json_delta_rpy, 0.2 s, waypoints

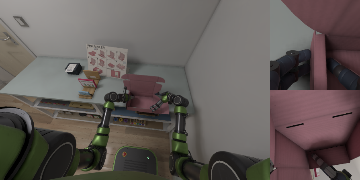R 534 -93 859, 5 75 -66, -99 13 7, 126, tips 0 -71 146, 12 96 134, -12 78 143. L 567 119 832, 61 -12 -78, -8 -99 8, 19, tips 0 23 147, 12 -13 147, -12 -13 147. Base. Head 7 54. Camera 104 9 1586, 58 7 -81, 12 -99 0

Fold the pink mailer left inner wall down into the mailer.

{"right": {"position": {"x": -0.9, "y": 0.7, "z": -3.0}, "rotation": {"roll": 0.0, "pitch": 0.5, "yaw": 0.3}, "thumb": {"thumb_x": 0.0, "thumb_y": 14.6, "thumb_z": 4.0}, "index": {"index_x": 0.0, "index_y": -15.1, "index_z": 9.2}, "middle": {"middle_x": 0.0, "middle_y": 0.7, "middle_z": 0.1}}, "left": {"position": {"x": 0.5, "y": -0.1, "z": 0.2}, "grip": 0.02, "thumb": {"thumb_x": 0.0, "thumb_y": -2.7, "thumb_z": -0.7}, "index": {"index_x": 0.0, "index_y": 9.0, "index_z": -2.0}, "middle": {"middle_x": 0.0, "middle_y": 7.0, "middle_z": -2.0}}, "head": {"pan": -0.1, "tilt": 0.0}}
